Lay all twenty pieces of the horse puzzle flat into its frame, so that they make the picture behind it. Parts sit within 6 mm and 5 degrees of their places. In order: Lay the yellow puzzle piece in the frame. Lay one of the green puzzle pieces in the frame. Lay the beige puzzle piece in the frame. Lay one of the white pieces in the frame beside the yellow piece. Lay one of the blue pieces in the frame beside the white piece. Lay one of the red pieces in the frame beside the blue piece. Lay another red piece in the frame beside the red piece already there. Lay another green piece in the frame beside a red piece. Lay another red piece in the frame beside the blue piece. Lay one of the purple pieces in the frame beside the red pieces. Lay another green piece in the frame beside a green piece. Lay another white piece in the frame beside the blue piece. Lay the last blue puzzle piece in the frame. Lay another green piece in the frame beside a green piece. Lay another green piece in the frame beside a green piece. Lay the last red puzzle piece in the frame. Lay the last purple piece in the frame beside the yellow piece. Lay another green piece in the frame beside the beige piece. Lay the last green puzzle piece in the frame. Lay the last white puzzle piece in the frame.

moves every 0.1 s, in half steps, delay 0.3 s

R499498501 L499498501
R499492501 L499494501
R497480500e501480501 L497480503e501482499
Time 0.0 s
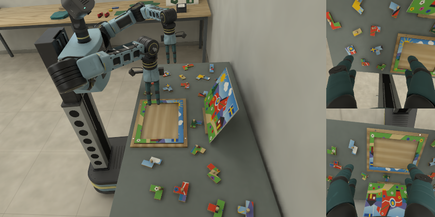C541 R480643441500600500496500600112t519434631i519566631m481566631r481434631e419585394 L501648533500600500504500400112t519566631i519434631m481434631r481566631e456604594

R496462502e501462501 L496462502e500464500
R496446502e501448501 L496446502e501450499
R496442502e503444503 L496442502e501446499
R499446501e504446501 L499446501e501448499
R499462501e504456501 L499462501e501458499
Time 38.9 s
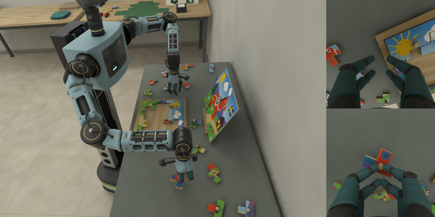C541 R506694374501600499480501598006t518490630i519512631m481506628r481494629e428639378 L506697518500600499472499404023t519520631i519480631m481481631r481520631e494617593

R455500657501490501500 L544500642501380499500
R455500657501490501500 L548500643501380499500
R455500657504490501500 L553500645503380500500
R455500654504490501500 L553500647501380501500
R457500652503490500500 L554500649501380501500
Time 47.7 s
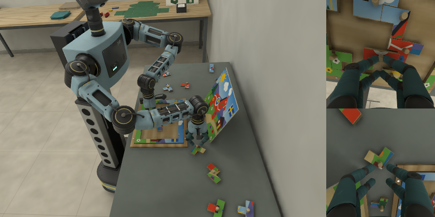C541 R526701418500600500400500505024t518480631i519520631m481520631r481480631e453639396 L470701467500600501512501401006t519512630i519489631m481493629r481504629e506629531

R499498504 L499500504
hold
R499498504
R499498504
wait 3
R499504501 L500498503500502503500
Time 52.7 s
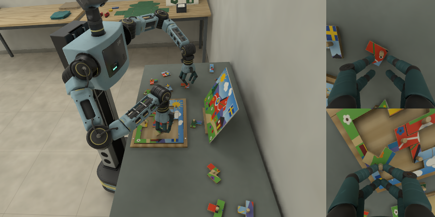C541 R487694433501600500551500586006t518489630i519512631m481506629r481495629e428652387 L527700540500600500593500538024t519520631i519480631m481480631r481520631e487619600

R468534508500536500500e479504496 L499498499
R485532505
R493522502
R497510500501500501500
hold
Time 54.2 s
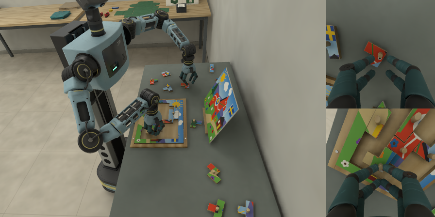C541 R475701436500600500585500552006t518489630i519512631m481506629r481495629e419654385 L527701541500600500592500539024t519520631i519480631m481480631r481520631e487619600

L497520500
R497504500 L497518500
R497506500 L497514500
R497508500
R500510500
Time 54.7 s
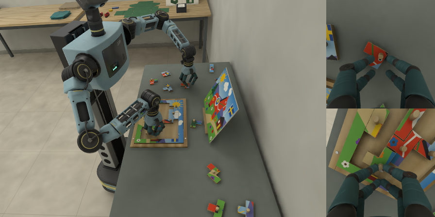C541 R475701435498600502587500549006t518489630i519512631m481506629r481495629e418655385 L527703540500600500592500540024t519520631i519480631m481480631r481520631e487620599

R500512500
R500512500
R499510501
R499508501
hold
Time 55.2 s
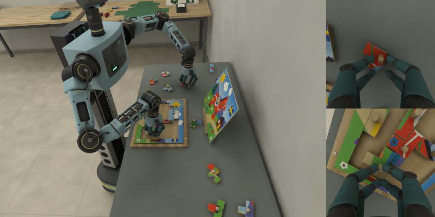C541 R476703435498600502587501549006t518489630i519512631m481506629r481495629e418655385 L527705540500600500592500540024t519520631i519480631m481480631r481520631e487621599

hold
Rt500508497i500487495m500491496r500509496 Lt500495500i500505500m500504500r500496500
R500500500t500503499i500496498m500497499r500503499 L499500501
Rt500499500i500501500m500501500r500499500 Lt500494500i500505500m500504500r500496500
R500496500t500497500i500503500m500503500r500497500 Lt500494500i500505500m500504500r500496500
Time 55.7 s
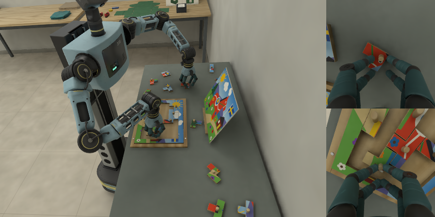C541 R476704435498600502587500549006t518489630i519512631m481506629r481495629e418655386 L527705540500600500592500540024t519520631i519480631m481480631r481520631e487621599

R497486500t500495500i500505500m500505500r500495500 Lt500494500i500505500m500504500r500496500
R497470497500502500500t500492500i500508500m500509501r500490501 Li500505500m500504500r500496500
R490456479499508499500t500494500i500506500m500510501r500490501 Lt500500499i500500499m500504500r500496500
R485448458499514499500t500497500i500503500m500508501r500492501 L497494500t500496498i500506498m500503499r500497499
R476458430499520499500m500505501r500495501 L497482500t500491496i500512495m500509496r500491496
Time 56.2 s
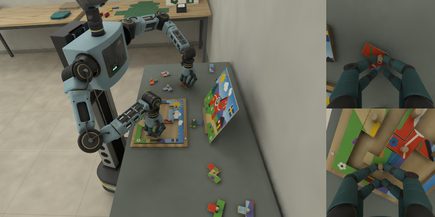C541 R476702435498600502587501549018t518483631i519517631m481511629r481489630e418655385 L527705541500600500592500540009t519511632i519486632m481487631r481513631e487621599

R470472413499526499500 L498468496t500487495i500519492m500514493r500486493e500484503
R470486410497526497500 L493450482t500488495r500487494
R471492420496524499500 L485440458i500519491m500510495
R479498438496518499500 L474448423
R485498458497514500500 L464466390500498500500
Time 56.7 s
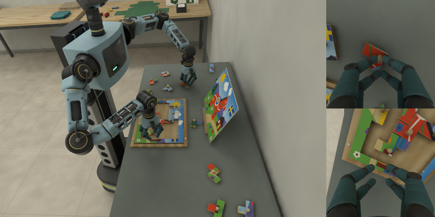C541 R471694422500600502593500536024t518480631i519520631m481519631r481481631e409646378 L527701540500600500592500540006t519510631i519487631m481494628r481506628e487619600

R491500475 L456482367
L452494357
L452498354499498501500e567516392
L450498353
L450498353497496500500
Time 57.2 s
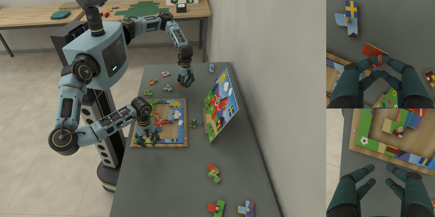C541 R469694413500600500596500527024t518480631i519520631m481519631r481481631e403640374 L521694521500600501591499541006t519510631i519487631m481494628r481506628e494619592

L450498353
L450498353
L450500353500498500500
L452500354500498500500
L453500358497496500500
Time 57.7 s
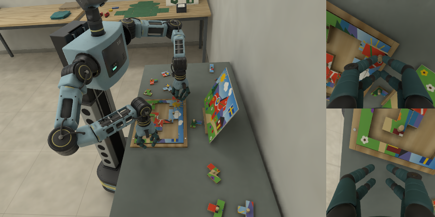C541 R469694413500600500596500527024t518480631i519520631m481519631r481481631e402640374 L510694486500600501590500543006t519510631i519488631m481494628r481506628e508624561

L456500369
L459504383
L468516409
L477526431
L488534461
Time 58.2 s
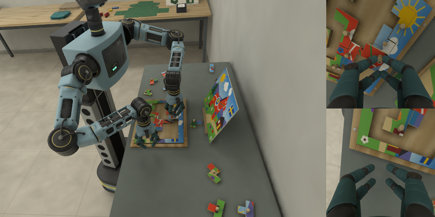C541 R468694412500600500596500527024t518480631i519520631m481519631r481481631e402640374 L501694457500600501590500544006t519510631i519488631m481494628r481506628e506628532

R500498503 L495532485
L499522499
hold
hold
hold
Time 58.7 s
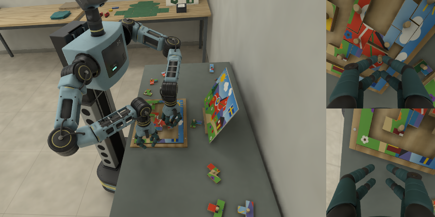C541 R469694413500600500596500527024t518480631i519520631m481519631r481481631e403640374 L498700448500600500590500544006t519510631i519488631m481494628r481506628e502631523

hold
hold
hold
R499500504 L502498504
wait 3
L497502503499502501500
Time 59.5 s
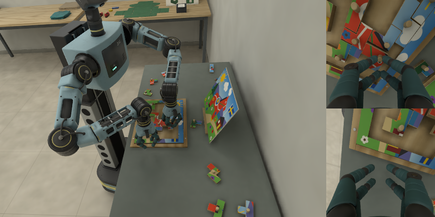C541 R469694413500600500596500527024t518480631i519520631m481519631r481481631e403640374 L498700448500600500590500544006t519510631i519488631m481494628r481506628e502631523

L497504503496504504500
L497506503496504504500
L499506504
L499508504
L499510504
L499510504
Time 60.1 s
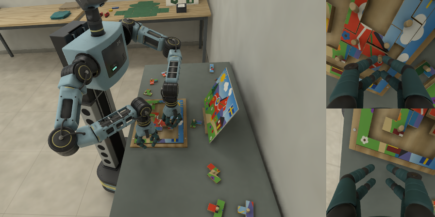C541 R469694413500600500596500527024t518480631i519520631m481519631r481481631e403640374 L498701448498600498590503543006t519510631i519488631m481494628r481506628e502632524

L499510504
L499510504
L499508504
hold
hold
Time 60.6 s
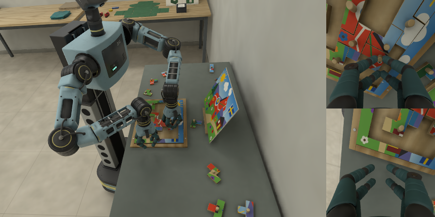C541 R469694413500600500596500527024t518480631i519520631m481519631r481481631e403640374 L498703448498600498590503543006t519510631i519488631m481494628r481506628e502633525

Lt500494498i500510496m500505498r500495498
Lt501500500i500499500m500501500r500501500
L497500503t500502500i500498500m500498500r500502500
L497496503t500504500i500496500m500496500r500504500
L497482503t500509500i500493500m500491501r500508501
L502466504t500509500m500490502r500509502
L511452508501498499500t500506500i500497500m500492502r500508502
L524446515503496497500t500502500m500494501r500506501e514466511
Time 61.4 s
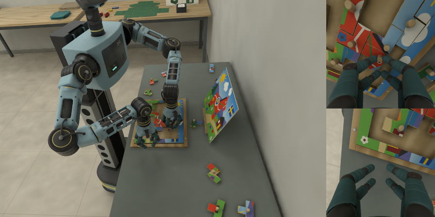C541 R469694413500600500596500527024t518480631i519520631m481519631r481481631e403640374 L498704449498600498590503543011t519512631i519485631m481492628r481508629e502633525

L530458518503494497500m500496501r500504501
L529474519503494497500
L520488514503496497500
Lr500501500
hold
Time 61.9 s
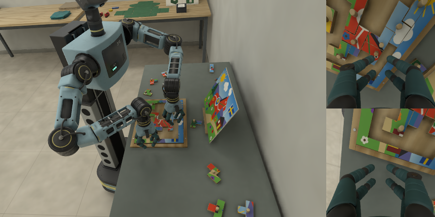C541 R469694413500600500596500527024t518480631i519520631m481519631r481481631e403640374 L501696450499600499590501544024t519520631i519480631m481481631r481518631e504628527

hold
hold
R500490503e500492500 L499490504e500492500
R500474503e500478500 L499476504e500478500
R499456501e500460500 L497458503e500460500
R497442503e501450499 L499442501e501448499
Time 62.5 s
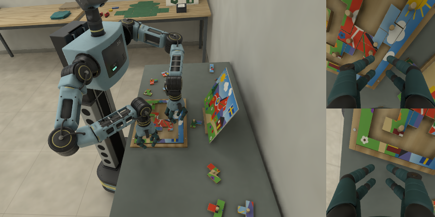C541 R469694413500600500596500527024t518480631i519520631m481519631r481481631e403640374 L504694452500600500589500546024t519520631i519480631m481480631r481520631e505627527

R497438503e501448499 L499438501e501444499
R499442501e503450500 L499442501e500448500
R500444503e501450501 L500446503e500450500
R500446503e501448501 L500446503e499448499
R500444503e501446501 L499444504e499444499
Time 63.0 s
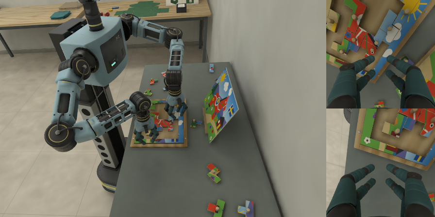C541 R468684413500600500596500527024t518480631i519520631m481519631r481481631e403630374 L504684452500600500589500546024t519520631i519480631m481480631r481520631e505617528

R499444501e500444500 L497444503e499444499
R499448501e500446500 L497448503e499446499
R497462503e499454501 L499462501e497456497
hold
hold
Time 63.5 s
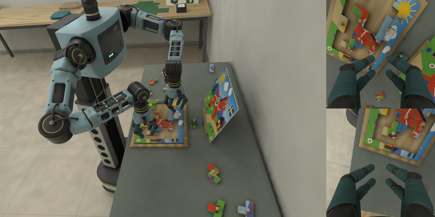C541 R469673413500600500596500527024t518480631i519520631m481519631r481481631e403618374 L504673452500600500589500546024t519520631i519480631m481480631r481520631e505605528

hold
hold
B500500498
B503501487
B507503469
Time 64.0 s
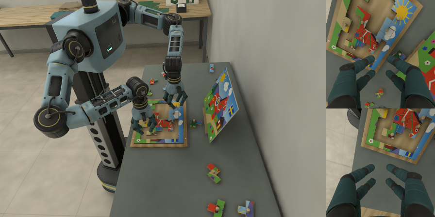C541 R469670413500600500596500527024t518480631i519520631m481519631r481481631e402615374 L504669452500600500589500546024t519520631i519480631m481480631r481520631e505602527

B511504453
B513505443
B514505439
R499498501 B513505443
B510504455
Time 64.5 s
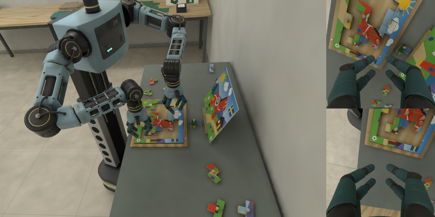C541 R462669406500600500599500514024t518480631i519520631m481519631r481481631e391615376 L501669440500600500594500534024t519520631i519480631m481480631r481520631e512602515

B506503472
B502501489
hold
hold
hold
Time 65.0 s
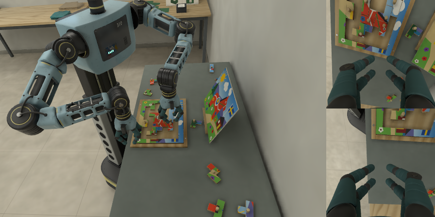C541 R453669399500600500600500500024t518480631i519520631m481519631r481481631e379615380 L497669427500600500598499520024t519520631i519480631m481480631r481520631e519602500

hold
L503500517
L506498537500502500500
L511498566500504500500
L518498592500506500500
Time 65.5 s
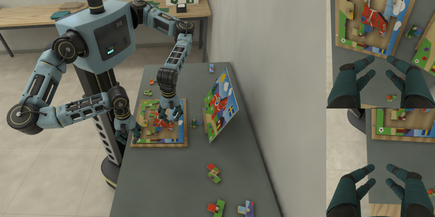C541 R453669399500600500600500500024t518480631i519520631m481519631r481481631e379615379 L497669427500600500598500521024t519520631i519480631m481480631r481520631e518602500

L528500618500508500500
L537500638500510500500
L546500652501510501500
L551500657501512501500
L558502656503512500500
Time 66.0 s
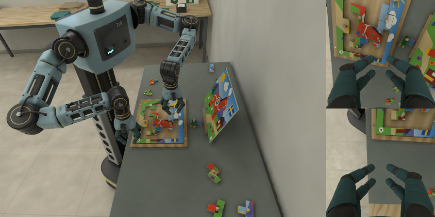C541 R453669399500600500600500500024t518480631i519520631m481519631r481481631e379615379 L502669447501600499599499516024t519520631i519480631m481480631r481520631e527601518

L564504653503512500500
L571508648503510500500e481474653
L578510647503510500500e466472648
L585514642501510501500e455472637
L591516637501512501500
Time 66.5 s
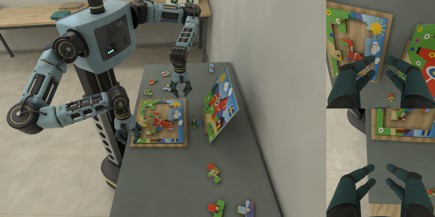C541 R453669399500600500600500500024t518480631i519520631m481519631r481481631e379615379 L513670475501600499600499509024t519520631i519480631m481480631r481520631e530598545

L596518631501512499500
L602522628501510499500
L607526622501510499500
L613530616501510499500
L616534611501510499500
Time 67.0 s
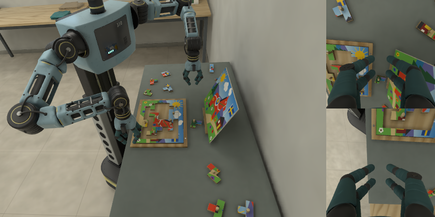C541 R453669399500600500600500500024t518480631i519520631m481519631r481481631e379615379 L534674507500600499600500500024t519520631i519480631m481480631r481520631e518592577

L618540605501510499500
L621546596503510497500
L621554588503510497500
L612560577503510497500e533520454
L599564564500508497500
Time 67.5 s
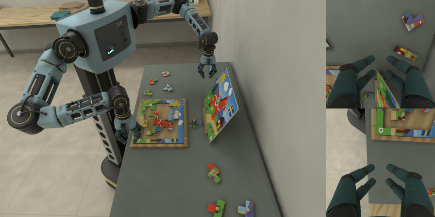C541 R453669399500600500600500500024t518480631i519520631m481519631r481481631e379615379 L558682529499600499600501492024t519520631i519480631m481480631r481520631e514592582

L579564548501506496500
L556564531501504496500
L533556518
L517544508
L506526503
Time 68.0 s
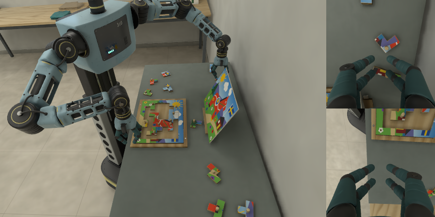C541 R453669399500600500600500500024t518480631i519520631m481519631r481481631e379615379 L577694542499600500599501487024t519520631i519480631m481480631r481520631e520597574

hold
hold
hold
hold
hold
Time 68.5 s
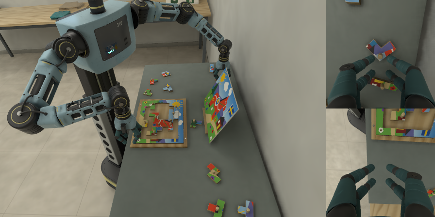C541 R453669399500600500600500500024t518480631i519520631m481519631r481481631e379615379 L580701544500600500599500486024t519520631i519480631m481480631r481520631e522602568

hold
L497498497
hold
L497498497
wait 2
L497498500
hold
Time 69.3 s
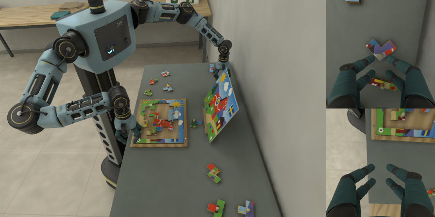C541 R453669399500600500600500500024t518480631i519520631m481519631r481481631e379615379 L580701543500600500599500487024t519520631i519480631m481480631r481520631e522602568

L497502500
L496506499
L496514499
L496520499
L499520499
L499516499
hold
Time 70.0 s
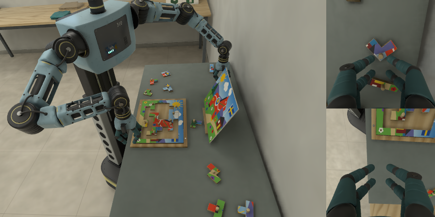C541 R453669399500600500600500500024t518480631i519520631m481519631r481481631e379615379 L580703543500600500599500487024t519520631i519480631m481480631r481520631e522603567

hold
L497500500
hold
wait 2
Lt500496500i500505500m500505500r500495500
hold
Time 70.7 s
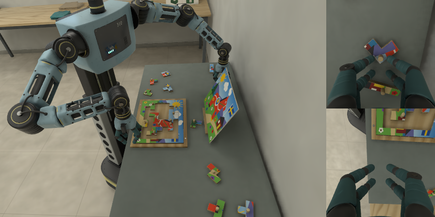C541 R453669399500600500600500500024t518480631i519520631m481519631r481481631e379615379 L580705543500600500599500487024t519520631i519480631m481480631r481520631e523604566

Lt500496500i500505500m500505500
Lt500496500i500505500m500505500r500495500
Lt500496500i500505500m500505500r500496500
Lt500496500i500505500m500505500r500496500
Lt500496500r500496500
Lt500497499i500506497m500505498r500495498
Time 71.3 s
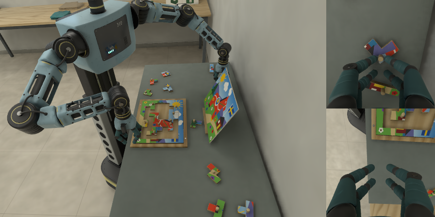C541 R453669399500600500600500500024t518480631i519520631m481519631r481481631e379615379 L580705543500600500599500487012t519515631i519486631m481486631r481514631e523604566

Lt500493497i500513494m500510495r500489495
Lt500490495i500518491m500515492r500485492
L497488500r500488494
L497474500t500489495i500518492m500512494r500488494
L487454496500498500500
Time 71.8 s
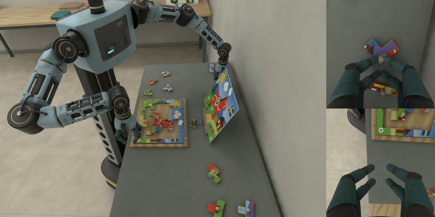C541 R453669399500600500600500500024t518480631i519520631m481519631r481481631e379615379 L580705543500600500599500487007t519512631i519489631m481494629r481506629e523604566

L466438487500494500500
L434440470500488500500
L400456451499480501500
L376476436499474501500
L364490422499470501500
